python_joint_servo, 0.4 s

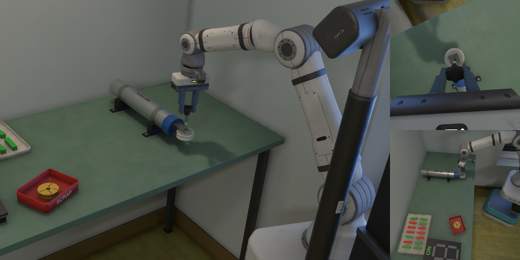R joints -27 29 83 0 68 -159, 581 266 153, 0 0 -100, -11 99 0, 32. Torso joints 379. Camera -828 774 900, 82 -32 -48, -31 -95 10
arm.servo_j([-0.470, 0.507, 1.448, 0.004, 1.186, -2.783])
arm.gripper.move(0.032)
torso.move(0.379)

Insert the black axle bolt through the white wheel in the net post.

arm.servo_j([-0.467, 0.510, 1.458, 0.004, 1.173, -2.794])
arm.gripper.move(0.000)
